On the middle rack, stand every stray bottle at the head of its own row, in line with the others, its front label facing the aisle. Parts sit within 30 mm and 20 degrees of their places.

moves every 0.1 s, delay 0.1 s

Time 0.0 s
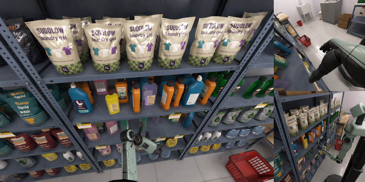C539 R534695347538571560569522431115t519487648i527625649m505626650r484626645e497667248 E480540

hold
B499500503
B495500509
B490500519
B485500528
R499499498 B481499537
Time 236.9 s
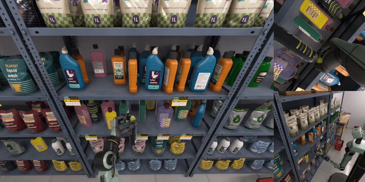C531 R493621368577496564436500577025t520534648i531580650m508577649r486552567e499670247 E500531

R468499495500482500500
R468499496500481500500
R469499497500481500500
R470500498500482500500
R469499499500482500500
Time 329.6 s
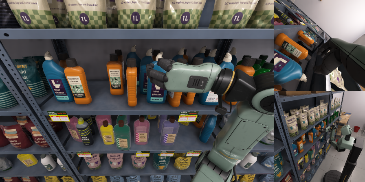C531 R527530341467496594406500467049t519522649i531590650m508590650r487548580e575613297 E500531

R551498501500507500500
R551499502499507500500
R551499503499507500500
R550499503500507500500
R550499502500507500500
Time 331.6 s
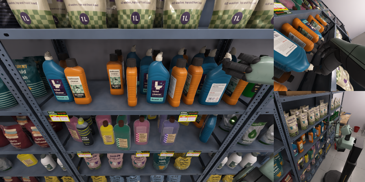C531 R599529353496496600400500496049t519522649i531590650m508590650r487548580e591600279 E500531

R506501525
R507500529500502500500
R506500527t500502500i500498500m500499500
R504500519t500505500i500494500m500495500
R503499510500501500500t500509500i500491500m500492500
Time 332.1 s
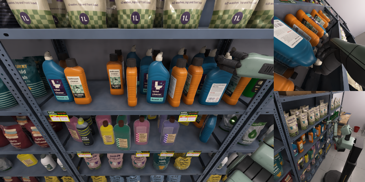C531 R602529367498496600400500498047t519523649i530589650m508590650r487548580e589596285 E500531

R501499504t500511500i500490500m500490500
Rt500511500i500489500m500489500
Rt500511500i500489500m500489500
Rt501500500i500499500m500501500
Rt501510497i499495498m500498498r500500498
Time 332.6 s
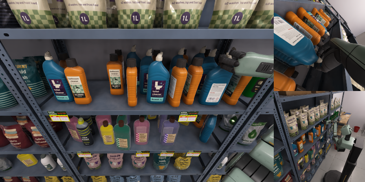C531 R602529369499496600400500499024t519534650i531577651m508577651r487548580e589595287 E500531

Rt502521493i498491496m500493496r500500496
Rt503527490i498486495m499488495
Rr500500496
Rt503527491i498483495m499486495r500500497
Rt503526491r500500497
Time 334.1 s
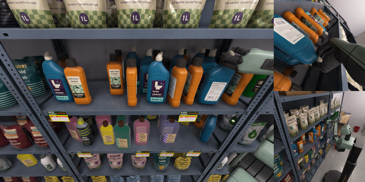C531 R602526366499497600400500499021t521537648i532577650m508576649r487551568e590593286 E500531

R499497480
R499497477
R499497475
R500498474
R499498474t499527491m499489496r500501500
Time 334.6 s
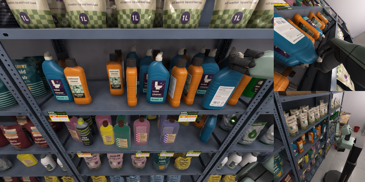C531 R602526354499496600400500499021t522537648i532577650m508576649r487551567e592595279 E500531

R499498474
R499499475
R500501477
R500502479
R500502481
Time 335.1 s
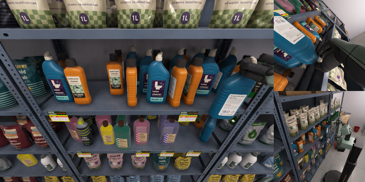C531 R603527341499496600400500499021t521537648i532577650m508577649r487552567e595599271 E500531

R500504483
R500506485500501500500
R500508486
R500510488
R500513491
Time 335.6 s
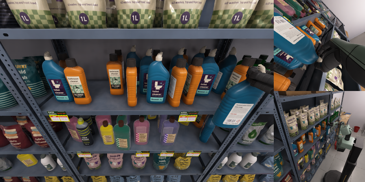C531 R603531332500496600400500500021t521537648i532577650m508577649r487552567e595603264 E500531

R500515492500501500500
R501516494
R501518495500501501500
R501520496500501501500
R501522496500501500500
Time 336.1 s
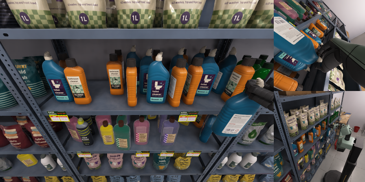C531 R604542329502496600400500502021t521537648i532577650m508577649r487552567e592612261 E500531

R501523497500501500500
R501523498500502500500
R501523499t499527490
R501524500500501500500
R501524500500501500500
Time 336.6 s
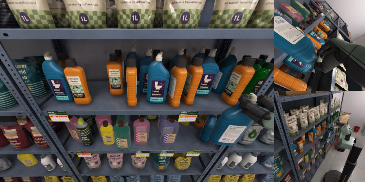C531 R606556328505496600400500505021t521537648i532577650m508577649r487552567e587623258 E500531

R501524500500501500500
R501524500500502500500
R501524501
R500524502500501500500
R500524502500501500500
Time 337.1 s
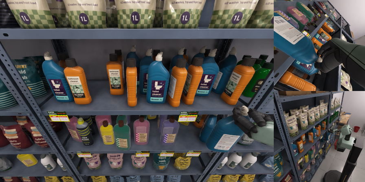C531 R607571329508496600400500508021t520537648i532577650m508577649r487552567e580633257 E500531

R501524502500501500500
R501523502499502500500
R500523503
R500524503500501500500
R501524504500501500500
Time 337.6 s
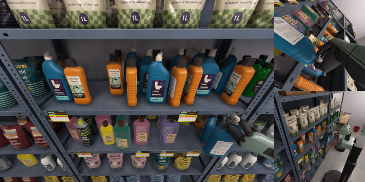C531 R608586330510496599401500510021t520537648i532577650m508577649r487552567e572641256 E500531

R501523504500501500500
R500523505500502500500
R500523506
R500521507500501500500
R500520508500501500500
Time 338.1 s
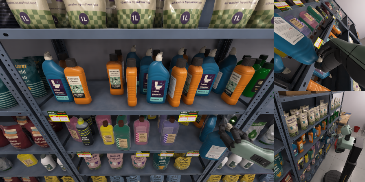C531 R609600334513496599401500513021t520537648i532577650m508577649r487552567e565647255 E500531

R500518508500501500500
R499516509500501500500
R499514511
R499512512500501500500
R499510513
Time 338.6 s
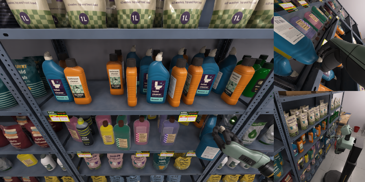C531 R609611339515496599401500515021t520537648i532577650m508577649r487552567e560651256 E500531

R500507514
R500504516500501500500
R500503518
R499502518
R500500518
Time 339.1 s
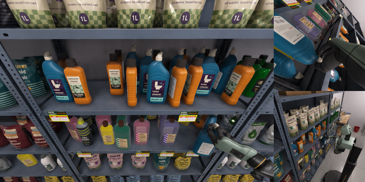C531 R609616349516496599401500516021t520537648i532577650m508577649r487552567e559651260 E500531

R500498517t498526490i497483494
R500498516
R500498513
R499498511
R499499508
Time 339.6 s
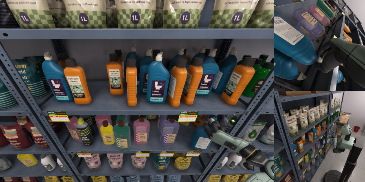C531 R610616358516496599401500516021t519536648i532576650m508577649r487552567e560649264 E500531

R499500505
R499502502
R499503500
R499504499
R499503499
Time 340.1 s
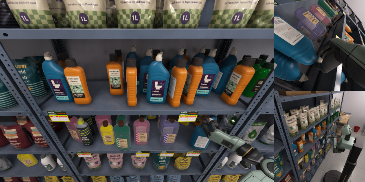C531 R610618360516496599401500516021t519536648i532576650m508577649r487552567e559649265 E500531

R498503500t500514496i498492498m500494498
R495501501t501500500i500500501m500499500
R494500501499500500500t501500500i500501500m500501500
Rt501500500
Ri500502500m500501500
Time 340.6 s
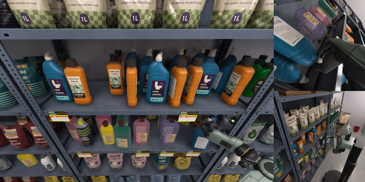C531 R608619361516496599401500516025t519533649i531577650m508578650r487552567e558650266 E500531

Rt500501500i500502500m500502500
Rt500497499i500506500m500505500r500500501
Rt501493499i500508499m500508500r500498505
Rt501489499i500511500m500511500r500497508
Rt501490500r500497508
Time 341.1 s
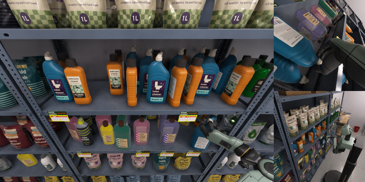C531 R608620361516496599401500516039t519526648i531584650m508584650r487550570e558650266 E500531

Ri499505500r500499506
R500500500t500499501r500500504
Rt500502500r500500503
Rt500503500
hold
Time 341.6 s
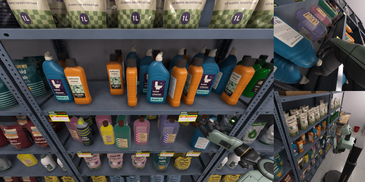C531 R608620361516496599401500516052t519520649i530591650m508591650r487548579e558650266 E500531

hold
hold
hold
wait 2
R500500498
R499500494
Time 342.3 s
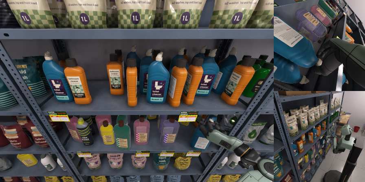C531 R608620361516496599401500516051t520521648i530591650m508591650r487548580e558650266 E500531

R499500487
R498500481500499500500
R498500475
R498500471501499500500
R499499473
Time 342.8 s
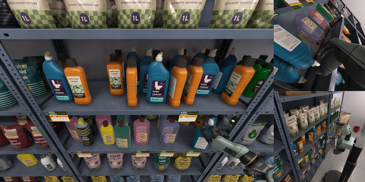C531 R607620351515496599401500515051t520521648i530591650m508591650r487548580e557652261 E500531

R499499479500499500500
R499500487
R499500493
hold
R500499499
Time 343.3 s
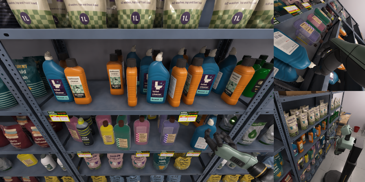C531 R607620342514496599401500514051t520521648i530591650m508591650r487548580e556654257 E500531

R500499500
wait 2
R500497500
R499492499
R499483498500501500500
R499474497
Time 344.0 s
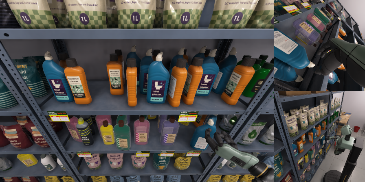C531 R607618342514496599401500514051t519521648i530591650m508591650r487548580e556654257 E500531

R498464496500502500500
R498457495500503500500
R498453495
R498451496501502500500
R499450500
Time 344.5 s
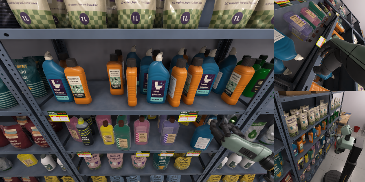C531 R606597339518497598402500518051t519521648i530591650m508591650r487548580e563649258 E500531

R498451504500501500500
R498452508
R499452511
R499453514
R499454517
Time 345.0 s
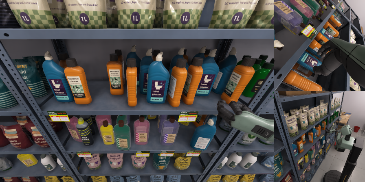C531 R606570342520497598402500520051t519521648i530591650m508591650r487548580e576635264 E500531

R498455520
R497456523
R497459526501499500500
R497461529
R496465532
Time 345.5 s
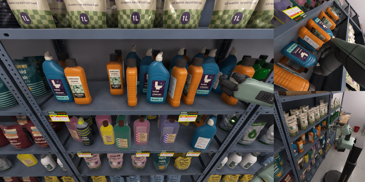C531 R605545354519497598402500519051t519521648i530591650m508591650r487548580e585616275 E500531

R495470533500500500500
R494478530
R494487525
R496494517501501500500
R498498509
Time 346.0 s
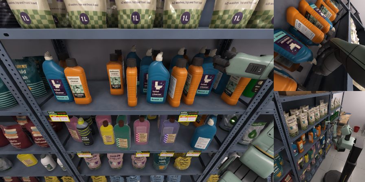C531 R602530371518497598402500518051t519521648i530591650m508591650r487548580e586602288 E500531

R499499503
hold
hold
hold
R499500503
R498500506500499500500
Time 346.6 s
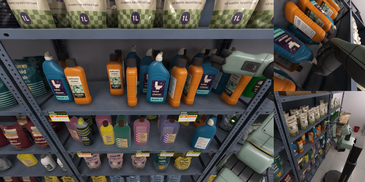C531 R601530374519496598402500519051t519521648i530591650m508591650r487548580e585602290 E500531

R496499512500498500500
R495499518500497500500
R495500522500497499500
R497500523500498500500
R498499521500498500500
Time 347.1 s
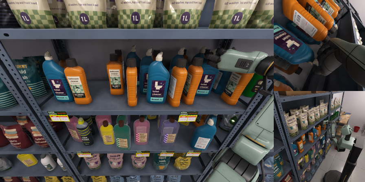C531 R599530382515496599401500515051t519521648i530591650m508591650r487548580e583599294 E500531

R499499518t500501500i500499500m500499500
R499499513t500505500i500495500m500495500
R499499507500500500500t500508500i500492500m500492500
R500499502t500511500i500490500m500490500
R500500500t500510500i500489500m500489500
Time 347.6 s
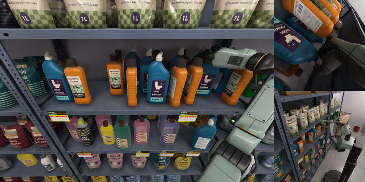C531 R599529390513496599401500513042t520525648i530587650m508586650r487548580e581595299 E500531

Rt500510500i500488500m500489500
Rt500506500i500488499m500495500
Rt500497500i500492499m500495500
Rt500506498m500498499
Rt501517495i499489496m499493497r500501497
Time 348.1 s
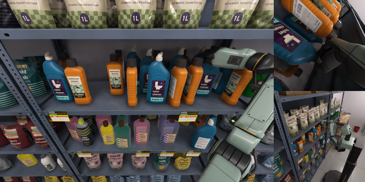C531 R598529390513496599401500513026t520531649i531579651m508574650r487548580e581595299 E500531

Rt502529492i498484495m499489495r500500496
Rt503531490i498482494m499488494
Rr500500497
R500501501t502529490r500500497
R500497500r500500497
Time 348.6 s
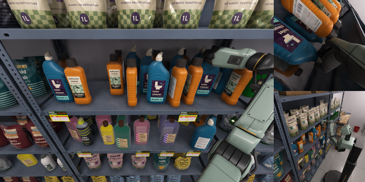C531 R599529390513496599401500513021t520534649i531577650m508572649r487548575e581595299 E500531

R500493500r500501497
R499491501r500501497
R499490501
R500491501t499527491m500489496r500501497
R502494502501499500500
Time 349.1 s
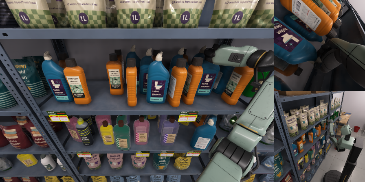C531 R599527391513497599401500513019t522535648i532576650m508571648r487549571e581593299 E500531

R504495504501498500500
R505496506t498528490r500501498
R505497506500499499500
R504497505500499499500
R504497504500499500500
